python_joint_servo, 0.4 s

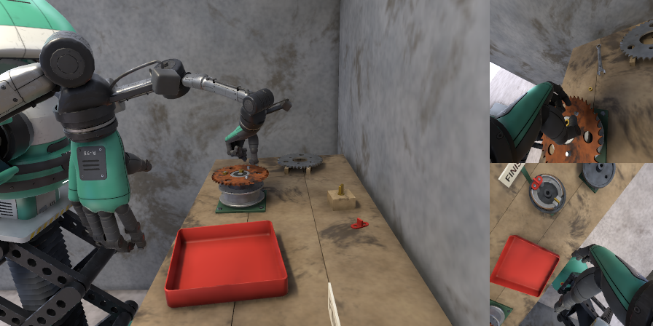R joints 90 77 -56 101 -77 110 -62, 451 -336 1045, 1 74 -67, -1 -67 -74, 96, tips 15 -12 123, 21 106 124, 4 106 125, -13 107 122, -28 104 102. L joints 115 13 -118 59 106 -113 165, 565 169 927, 1 0 -100, 59 -81 0, 11, tips 17 -28 107, 17 -66 108, 6 -44 74, -10 -40 66, -21 -39 59. Torso joints 201. Base. Camera 654 -775 1249, -10 94 -32, 99 8 -7
right.servo_j([1.573, 1.350, -0.969, 1.755, -1.338, 1.918, -1.085])
right.gripper.move(0.096)
right.move_thumb(0.015, -0.012, 0.123)
right.move_index(0.021, 0.106, 0.124)
right.move_middle(0.004, 0.106, 0.125)
right.move_ring(-0.013, 0.107, 0.122)
right.move_little(-0.028, 0.104, 0.102)
left.servo_j([2.015, 0.222, -2.057, 1.021, 1.850, -1.980, 2.876])
left.gripper.move(0.011)
left.move_thumb(0.017, -0.028, 0.107)
left.move_index(0.017, -0.066, 0.108)
left.move_middle(0.006, -0.044, 0.074)
left.move_ring(-0.010, -0.040, 0.066)
left.move_little(-0.021, -0.039, 0.059)
torso.move(0.201)
base.move(0.000, 0.000, 0.000)

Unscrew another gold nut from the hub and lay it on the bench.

right.servo_j([1.577, 1.348, -0.967, 1.756, -1.337, 1.922, -1.082])
left.servo_j([2.197, 0.396, -2.151, 1.544, 1.536, -1.660, 2.338])
left.move_little(-0.021, -0.039, 0.060)
torso.move(0.199)
base.move(0.000, 0.000, 0.001)
